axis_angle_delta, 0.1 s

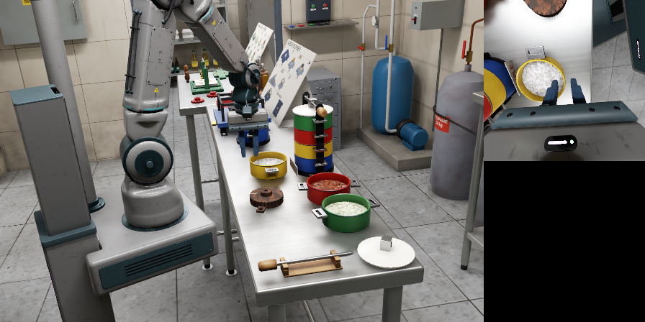R 382 86 75, 0 0 -100, -93 38 0, 24. Base. Camera -201 -1028 568, 41 83 -38, 88 -47 -7

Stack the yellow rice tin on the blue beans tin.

position: 0.2 0.4 -2.2; rotation: 0.39 -0.75 -0.53 0.2
base: 0.0 0.0 0.0
